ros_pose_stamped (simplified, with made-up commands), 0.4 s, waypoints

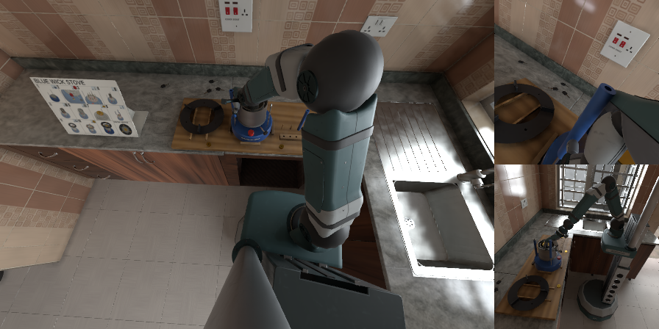R 513 357 232, -4 29 -96, 96 27 4, 11, tips 16 27 107, 18 61 109, 7 45 64. Base. Head 12 67. Camera -3 185 831, 38 8 -92, 20 -98 0
pose: {position: {x: 0.5125, y: 0.3571, z: 0.2322}, orientation: {x: -0.597, y: -0.789, z: -0.103, w: 0.104}}
gripper: {position: 0.0107}
thumb: {thumb_x: 0.0161, thumb_y: 0.0269, thumb_z: 0.1065}
index: {index_x: 0.0178, index_y: 0.0607, index_z: 0.1088}
middle: {middle_x: 0.0065, middle_y: 0.0446, middle_z: 0.0644}
base: {forward: 0.0000, left: 0.0000, turn_left: 0.000}
head: {pan: 0.205, tilt: 1.172}

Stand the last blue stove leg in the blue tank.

pose: {position: {x: 0.5128, y: 0.3562, z: 0.2342}, orientation: {x: -0.597, y: -0.789, z: -0.103, w: 0.104}}
gripper: {position: 0.0158}
thumb: {thumb_x: 0.0170, thumb_y: 0.0255, thumb_z: 0.1066}
index: {index_x: 0.0169, index_y: 0.0691, index_z: 0.1080}
middle: {middle_x: 0.0065, middle_y: 0.0437, middle_z: 0.0729}
base: {forward: 0.0002, left: 0.0000, turn_left: -0.001}
